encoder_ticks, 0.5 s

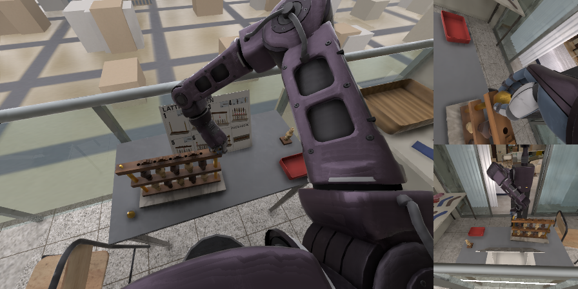R joints 113 13 -135 95 128 -81 -161, 418 -92 282, 6 6 -100, -77 -63 -8, 19, tips 14 25 104, 21 55 105, 5 57 105, -9 36 47, -18 35 42. Torso joints 811. Base. Head -15 54. Camera 123 -20 722, 56 -15 -81, -25 -97 0
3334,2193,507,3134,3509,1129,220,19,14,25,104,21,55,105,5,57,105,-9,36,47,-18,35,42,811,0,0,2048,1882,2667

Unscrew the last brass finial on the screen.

3336,2186,508,3139,3501,1126,217,4,13,43,97,19,47,102,4,47,100,-9,36,47,-18,35,43,811,0,0,2048,1882,2666
